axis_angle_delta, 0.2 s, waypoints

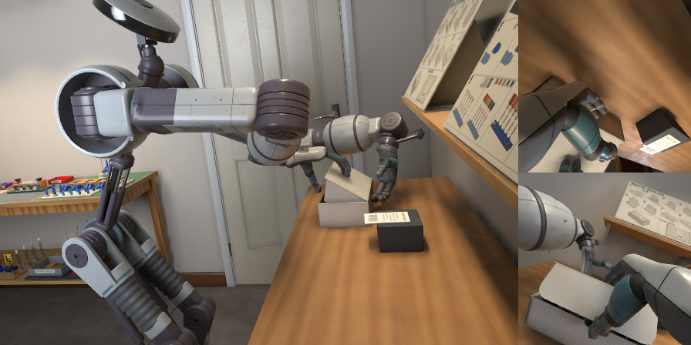R 600 197 124, 47 23 -85, 88 -5 47, 89, tips 22 0 155, 30 105 155, 6 113 154. L 751 181 95, -35 -92 -18, 10 -22 97, 69, tips 21 -13 153, 30 -102 155, 6 -102 155. Base. Camera 706 -1168 495, -24 94 -23, 97 22 -13

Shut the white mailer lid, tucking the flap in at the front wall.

right position: 1.2 -0.1 0.6; rotation: 0.10 0.98 -0.15 0.3; gripper: 7.4; thumb: 0.0 1.1 0.0; index: 0.0 -0.5 0.0; middle: 0.0 -0.4 0.0
left position: -0.1 0.0 0.0; rotation: 0.07 0.99 0.13 0.4; gripper: 6.9; thumb: 0.0 0.0 0.0; index: 0.0 0.0 0.0; middle: -0.1 -0.1 0.0
base: 0.0 0.0 0.0
